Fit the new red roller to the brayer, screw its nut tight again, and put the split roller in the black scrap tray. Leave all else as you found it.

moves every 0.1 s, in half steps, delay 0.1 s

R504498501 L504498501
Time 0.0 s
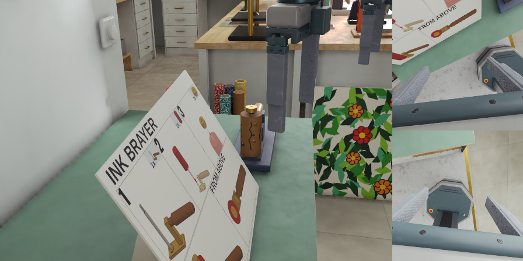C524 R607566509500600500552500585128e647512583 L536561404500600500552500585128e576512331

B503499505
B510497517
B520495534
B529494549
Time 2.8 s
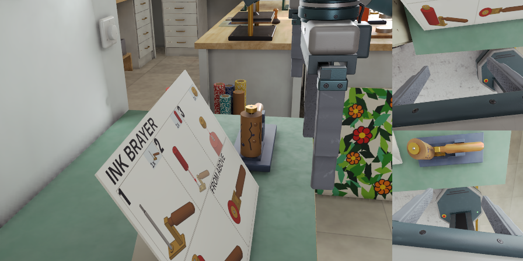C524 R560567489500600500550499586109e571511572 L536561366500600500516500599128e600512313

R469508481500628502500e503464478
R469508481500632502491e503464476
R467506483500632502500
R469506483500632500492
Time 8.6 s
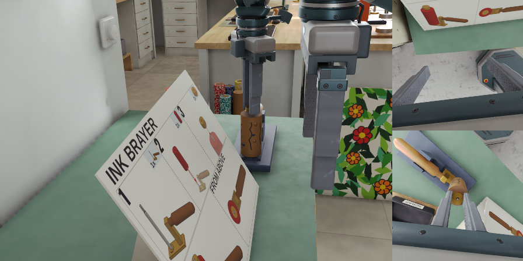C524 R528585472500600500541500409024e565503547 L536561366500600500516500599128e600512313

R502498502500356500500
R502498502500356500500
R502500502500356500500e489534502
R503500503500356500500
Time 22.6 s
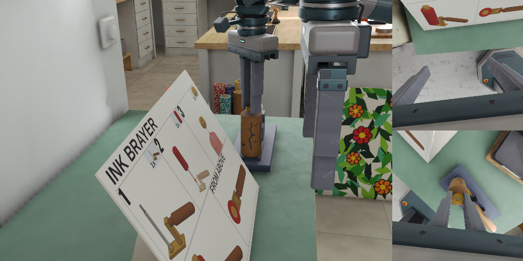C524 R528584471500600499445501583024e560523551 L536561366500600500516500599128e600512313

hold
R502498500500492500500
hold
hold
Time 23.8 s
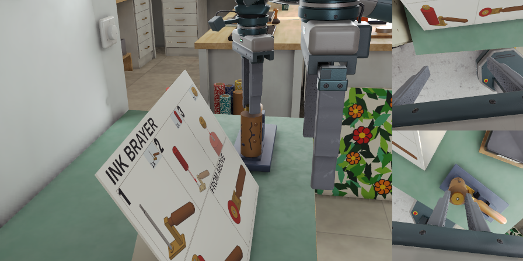C524 R528584471500600500485500599033e560521550 L536561366500600500516500599128e600512313

R503498503500646500500
R502498500500648500500
R504498501500648500500
R502498502500648500500e506472493
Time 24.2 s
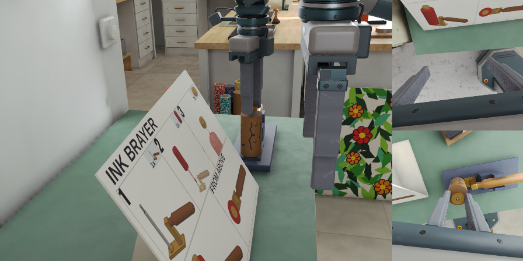C524 R528584471500600500562500579033e561517550 L536561366500600500516500599128e600512313

R502498502500646500500
R502498502500646500500
R504496501500646502500
R504498501500648500500
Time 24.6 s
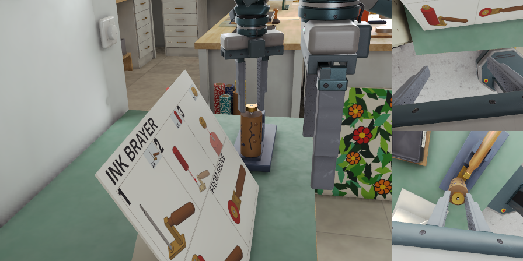C524 R528584471500600501600500508033e562512549 L536561366500600500516500599128e600512313

R502496502500648502500e510466492
R502498502500648500500
R502498502500646500500
R504498501500646500500e511464486
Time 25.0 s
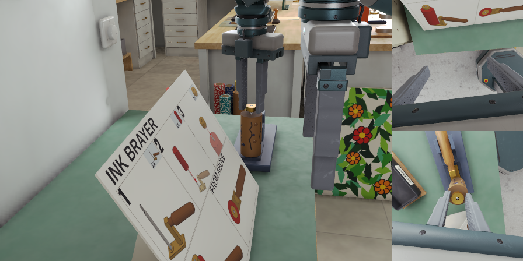C524 R528584472500600500573500432033e564507548 L536561366500600500516500599128e600512313

R502498502500646500500
R502498502500648500500
R502498502500648500500
R502498500500646500500e515456477
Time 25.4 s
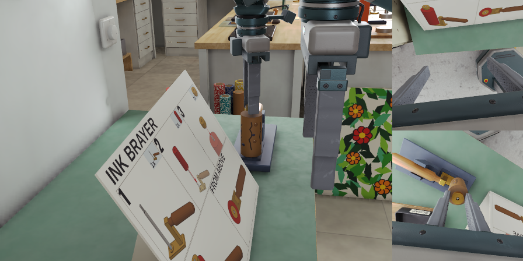C524 R528584472501600500500500400033e566501546 L536561366500600500516500599128e600512313

R504496501500646500500
R504496501502646500500
R503496503502648500500
R502498502500648500500
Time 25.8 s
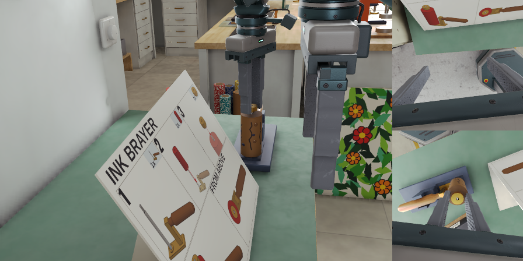C524 R528584471501600500427500432033e568493543 L536561366500600500516500599128e600512313

R502498502500648500500
R502498502500598500467
R502498500500510500500
R502498500500428500500
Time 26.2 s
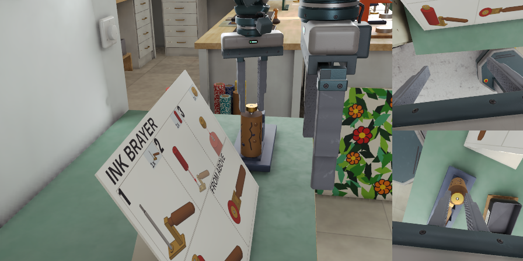C524 R528584472500600500400500503024e572486538 L536561366500600500516500599128e600512313

R502498500500378500500
R502496500500360500500
R502496500500354502500
R502496502498354500500
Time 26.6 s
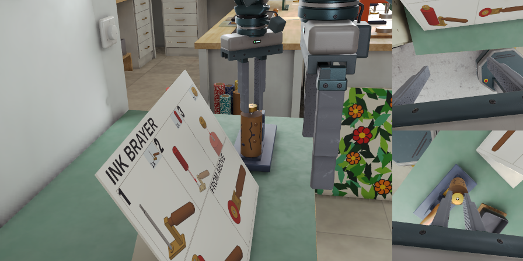C524 R528584472501600500411501455024e569491541 L536561366500600500516500599128e600512313

R503496503498352500500
R503496503498352500500e482544517
R503498503498352500500
R503498503500354500500
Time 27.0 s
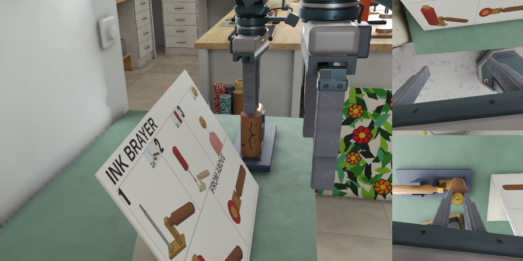C524 R528584471500600500473500404024e566499546 L536561366500600500516500599128e600512313

R504498501500354500500
R502496500498354500500
R502496500498352500500
R502496502498352500500e489538506
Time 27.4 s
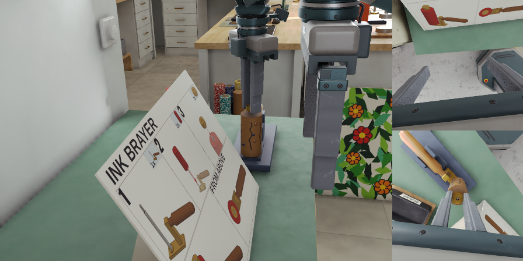C524 R528584471500600501552501415024e564505548 L536561366500600500516500599128e600512313

R502496502498354500500
R504496501500354500500
R504496501500354500500
R504498501500352500500
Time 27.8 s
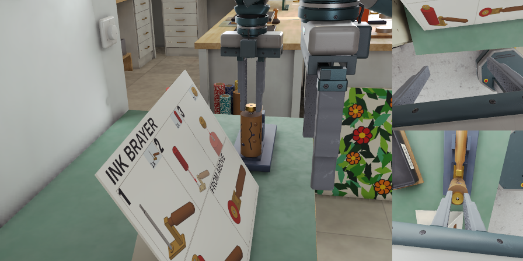C524 R528584472500600500598500480024e562511549 L536561366500600500516500599128e600512313

R503496503500352500500e492528500
R503496503500352500500
R502496502500354500500
R502496502500354500500
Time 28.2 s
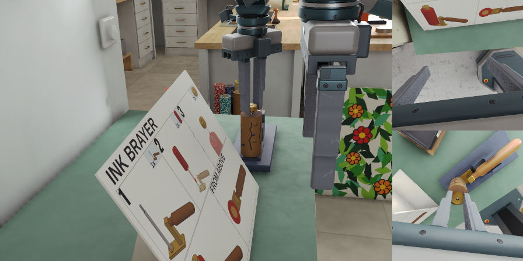C524 R528584471500600500581500558024e561516550 L536561366500600500516500599128e600512313

R502496500500352500500
R504496501500352500500
R504496501500352500500e495522497
R504496501500354500500
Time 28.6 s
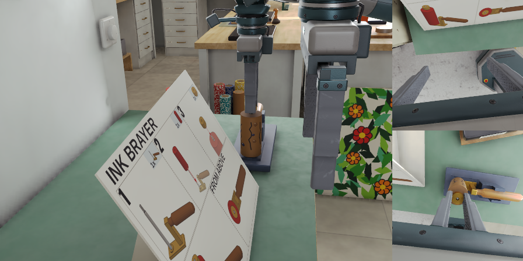C524 R528584472500600500513500599024e560521551 L536561366500600500516500599128e600512313

R504496501500354500500
R502496500500378500500
R502496500500420500500
hold
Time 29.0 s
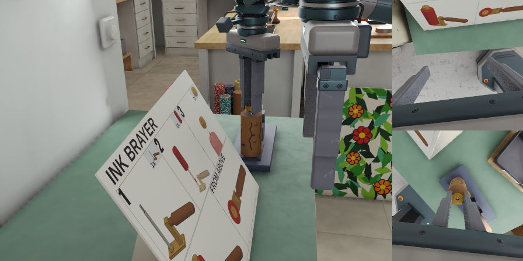C524 R528584472500600500438500579024e560524551 L536561366500600500516500599128e600512313

hold
hold
hold
R503496503500546500510
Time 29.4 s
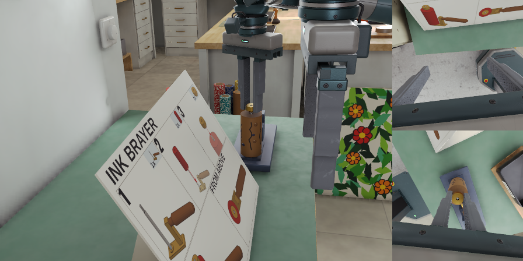C524 R528584471500600500426501567024e559525550 L536561366500600500516500599128e600512313

R503496503500592500509e502484498
R503496503502628500500
R502498502502640500500
R502500500500644500500
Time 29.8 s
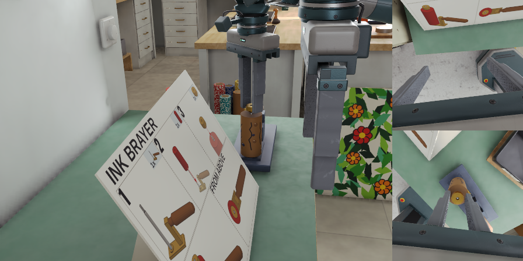C524 R528584471500600500456500590033e560523551 L536561366500600500516500599128e600512313

R502500502500646500500
R502498502500648500500e505476497
R503496503500648500500
R504498501500648500500
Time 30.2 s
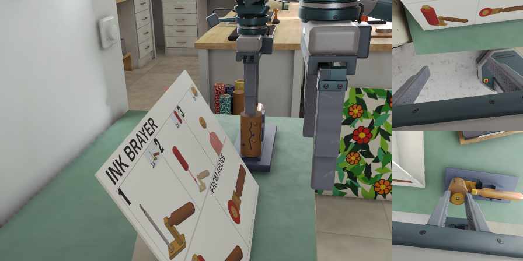C524 R528584471500600500535500594033e560519550 L536561366500600500516500599128e600512313

R504498501500646500500
R502498502500646500500e506472493
R502498502500646500500
R502498502500648502500
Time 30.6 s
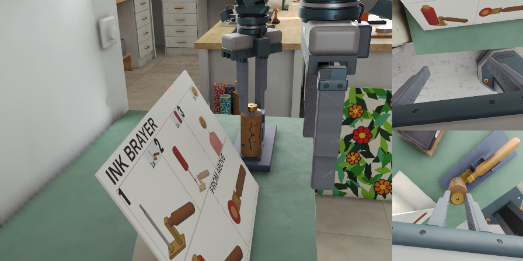C524 R528584471500600500592500538033e561515550 L536561366500600500516500599128e600512313

R504498501500648502500
R504498501500648500500
R502496500500646500500e509466488
R502498502500646500500
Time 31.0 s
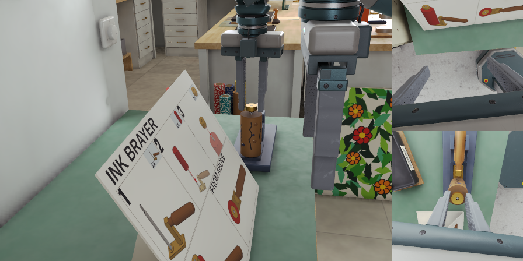C524 R528584471500600500591500458033e563510549 L536561366500600500516500599128e600512313

R502496502500646500500
R503498503500648500500
R502498502500648500500
R502498502500648500500e514460481
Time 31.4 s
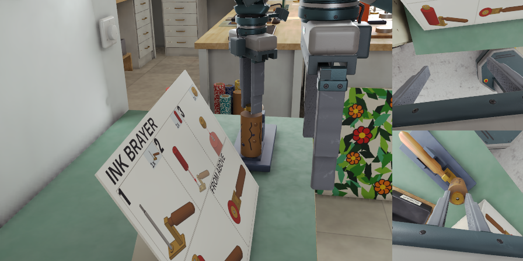C524 R528584471501600500531500405033e564504547 L536561366500600500516500599128e600512313

R502498500500646500500
R502496500502646500500
R502496500502646500500
R502496502500648500500
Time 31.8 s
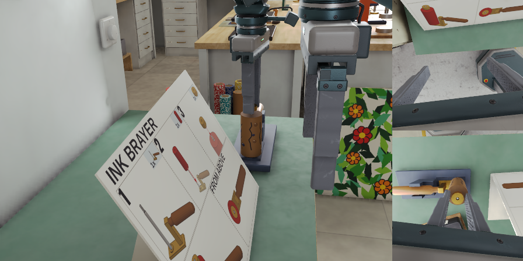C524 R528584471501600500451500413033e567497545 L536561366500600500516500599128e600512313

R503498503500648502500
R503498503500648500500
R504498501500632500467
R502498500500556500500
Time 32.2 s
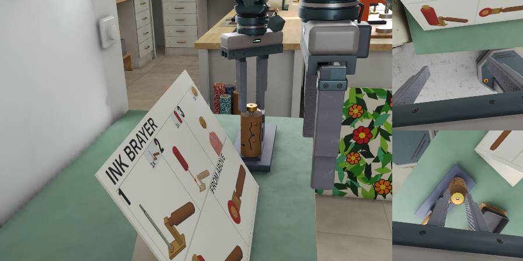C524 R528584472500600500403500477033e570490541 L536561366500600500516500599128e600512313

R502498500500466500500
R502498502500398500500
R502498502500366500500
R502498502500356500500e477546522
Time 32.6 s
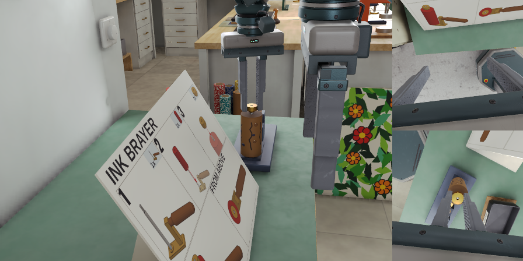C524 R528584471500600500402500482024e570489541 L536561366500600500516500599128e600512313

R502498502500354500500
R503498503500354502500
R503498503498352502500
R502498502498352500500
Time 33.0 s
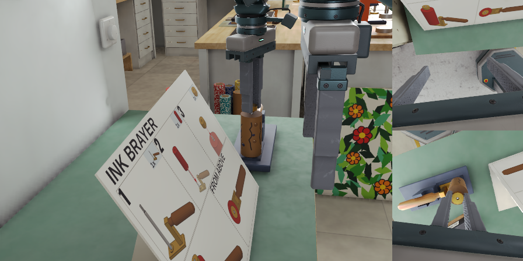C524 R528584471500600500445501417024e567496544 L536561366500600500516500599128e600512313

R502498502500352500500
R502498500500354500500
R504498501498354500500e488538510
R504498501498354500500
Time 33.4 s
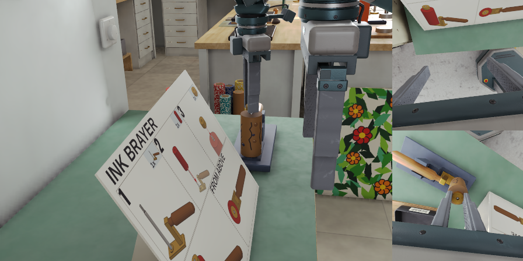C524 R528584472500600501524501403024e565504547 L536561366500600500516500599128e600512313

R504498501498352500500
R503498503498352500500
R502498502498352500500
R502498502500354500500
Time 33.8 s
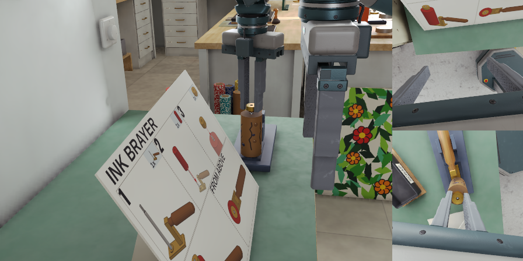C524 R528584471500600500587500451024e563509549 L536561366500600500516500599128e600512313

R502498502500354500500e491532502
R503498503500354500500
R504498501500352500500
R504498501500352500500
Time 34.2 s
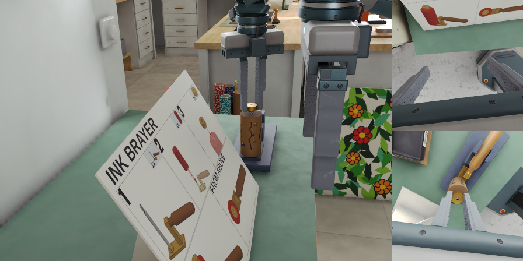C524 R528584471500600500595500530024e562515550 L536561366500600500516500599128e600512313

R502498502500352500500
R502498502500354500500e494524499
R502498502500354500500
R502498500500354500500
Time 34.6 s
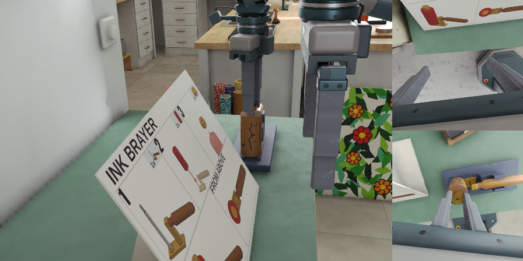C524 R528584472500600500542500591024e560519551 L536561366500600500516500599128e600512313

R504498501500352500500
R502498500500352500500
R502498500500360500500
R502498500500398500500
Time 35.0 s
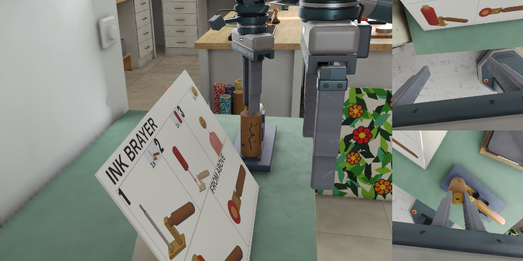C524 R528584472500600500462500593024e560523551 L536561366500600500516500599128e600512313

hold
hold
hold
hold
